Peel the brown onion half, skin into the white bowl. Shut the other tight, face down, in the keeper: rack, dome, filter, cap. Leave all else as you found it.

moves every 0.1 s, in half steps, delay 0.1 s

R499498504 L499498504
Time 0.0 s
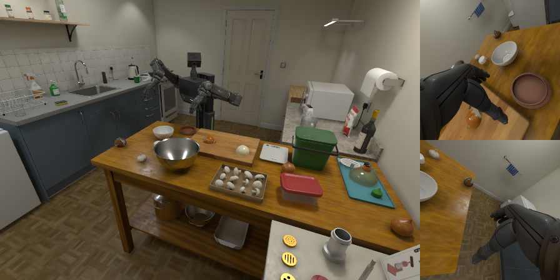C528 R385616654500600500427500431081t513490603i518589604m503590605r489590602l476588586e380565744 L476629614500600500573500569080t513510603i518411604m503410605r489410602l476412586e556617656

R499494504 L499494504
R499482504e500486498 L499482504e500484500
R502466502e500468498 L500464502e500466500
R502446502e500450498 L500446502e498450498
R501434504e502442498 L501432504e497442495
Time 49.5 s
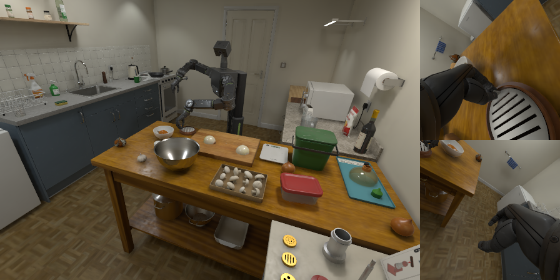C528 R421628746500600499430499429025t513513605i512565605m505536562r491534555l482532550e460573834 L448666619511598482598492519000t513468605i517456606m504455605r489462602l476460592e537609608

hold
hold
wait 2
Lt501493498i500503499m500502499
Lt499500500i500499500m500501500
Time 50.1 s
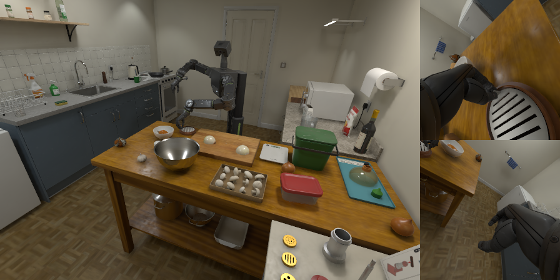C528 R421628746500600499430499429025t513513605i512565605m505536562r491534555l482532550e460573834 L448666619511598482598492519000t513468605i517456606m504455605r489462602l476460592e537609608

Lt500501500m500499500r500499500l500499500
Lt500501500i500498501m500498500r500498500l500498500
Lt501501500i500496501m500497500r500497500l500497500
Lt501502499i500494501m500496500r500496500l499496500
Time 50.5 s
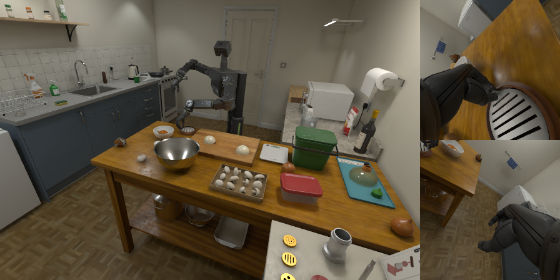C528 R421628746500600499430499429025t513513605i512565605m505536562r491534555l482532550e460573834 L448666619511598482598492519003t512471605i517455606m504454605r489460602l476459592e537609608

Lt501508499i500488499m500492500r499486501l500488500
Lt500506500i500487499m500494500r500488501l500488500
Lt500503500i500491498r500491500
Li500499499r501496500l501495500
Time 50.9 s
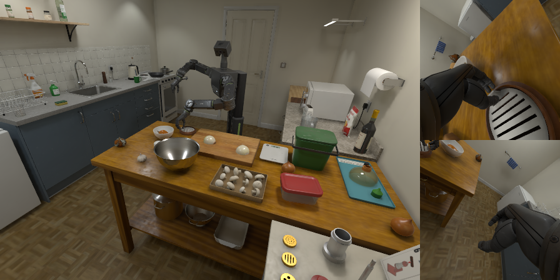C528 R421628746500600500430499429025t513513605i512565605m505536562r491534555l482532550e460573834 L448666619511598482598492519018t513476604i517444606m504447605r489449602l476448592e537609608

L501496502i500503500
L501490502
L501480502
L503464501
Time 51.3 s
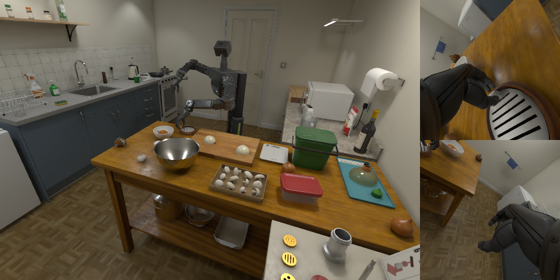C528 R421628746500600500430499429025t513513605i512565605m505536562r491534555l482532550e460573834 L448666619511598482598492519017t513476604i517446605m504446606r490446602l477445592e537609608

L503458501
L503458501
L501468502
hold
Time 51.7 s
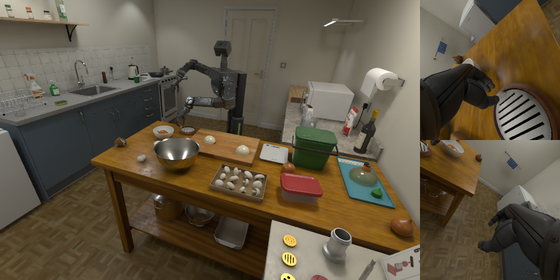C528 R421628746500600499430499429025t513513605i512565605m505536562r491534555l482532550e460573834 L448660619511598482598492519016t513476604i517446605m504446606r490446602l477445592e537607607

hold
hold
hold
L512492493t500506500i500494500m500494500r500494500l500493500
L527482483501498502500t500511500i500489500m500488500r500488500l500489500
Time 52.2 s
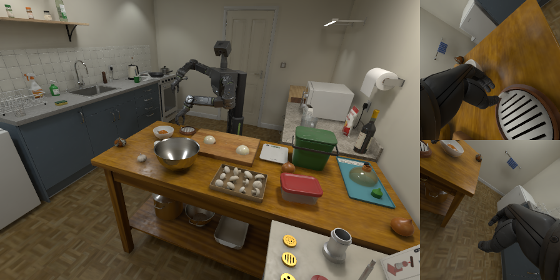C528 R421628746500600500430499429025t513513605i512565605m505536562r491534555l482532550e460573834 L448658619511598482598492519017t513476604i517446605m504446606r490446602l477445592e537606607

L549468464503496501500t500516500i500484500m500484500r500483500l499484500
L570458448504494503500t500518500i500482500m500483500r500486500l500485499
L592450430505492502500t500519500i500482500m500483500r500483500l500486497
L610448418506490503500t500518499i500483499m500482499r500484500l501487496
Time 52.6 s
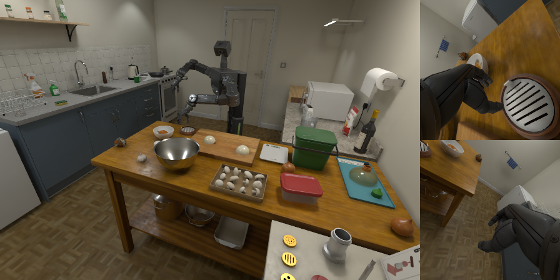C528 R421628746500600499430499429025t513513605i512565605m505536562r491534555l482532550e460573834 L458652611511598484597493521058t513496605i517424606m504425606r489426603l477425591e549598605

L620450407506488503500t500518497i500483497m500481498r500481498l500484492
L626456405506488503500t500517494i500483493m500484496r500484496l500483490
L627464402505488504500t500516492i500485492m500487494r500486494l500487491
L628472401505488504500t500510494m500490494e595416544
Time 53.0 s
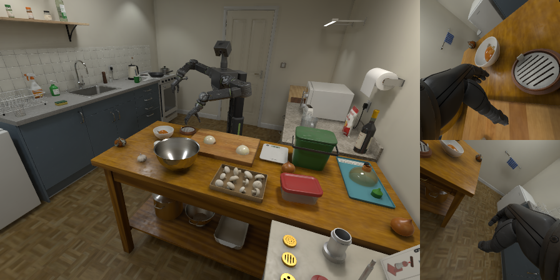C528 R421628746500600499430499429025t513513605i512565605m505536562r491534555l482532550e460573834 L475646597509599487596494526080t513515601i517406601m504406603r489407600l477407582e564585608

L630478400505488504500t498505497r500493496l500496496e585434547
L632482399506488503500t500502499
L632488399506488503500r500497498
L632492399505488504500
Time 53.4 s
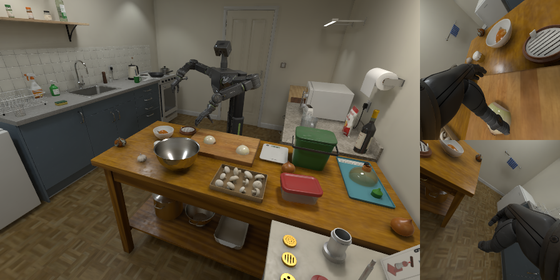C528 R421628746500600499430499429025t513513605i512565605m505536562r491534555l482532550e460573834 L496642581508599491594496533080t512522597i517399597m504399598r489399596l477403579e579572615

L632496399505488504500
L633500401505488504500
L633504401505488504500
L631508402505488504500
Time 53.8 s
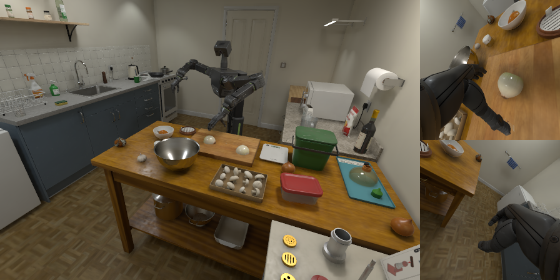C528 R421628746500600499430499429025t513513605i512565605m505536562r491534555l482532550e460573834 L518642564505600495592497539080t513523597i517399597m504398598r489398595l477404579e588571621

L631512402505488504500
L629516403505490504500
L621524409503490505500
L608530419502492504500
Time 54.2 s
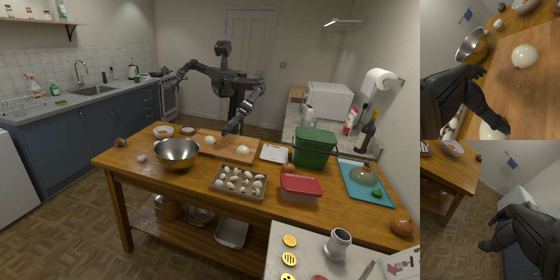C528 R421628746500600499430499429025t513513605i512565605m505536562r491534555l482532550e460573834 L540644547502600499589499545080t513523597i517399597m504398598r489398595l477404579e591580621

L587534437501492502500
L563534452
L538528473500496500500
L518522488
